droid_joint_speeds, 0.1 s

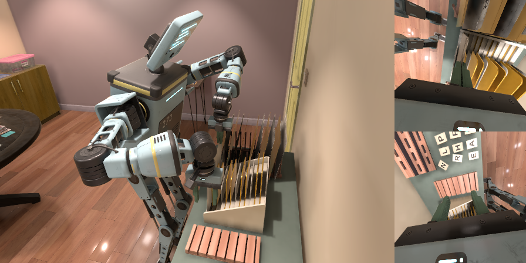R joints 115 73 -97 107 -85 93 -62, 419 -416 1075, 1 1 -100, -99 -10 -1, 50. L joints 126 15 -115 117 106 -65 9, 331 30 1021, -4 0 -100, 99 9 -4, 1. Torso joints 495. Base. Camera 647 -995 1686, -34 80 -49, 93 36 -5

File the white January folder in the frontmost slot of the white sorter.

[0.00, 0.00, 0.00, 0.00, 0.00, 0.00, 0.00, 0.54, -0.01, -0.01, -0.01, -0.02, 0.00, -0.01, -0.02, 0.90, 0.000, 0.000, 0.000, 0.00]
